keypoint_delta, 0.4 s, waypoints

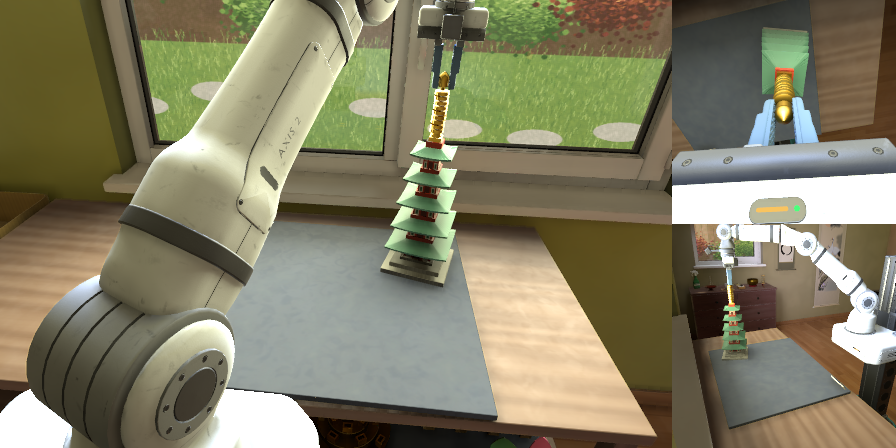R 199 184 818, 0 100 0, 98 0 -22, 18. Base. Camera 600, 1 51 86, 100 -2 0

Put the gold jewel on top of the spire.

R500495500517501496483501504 B500500500
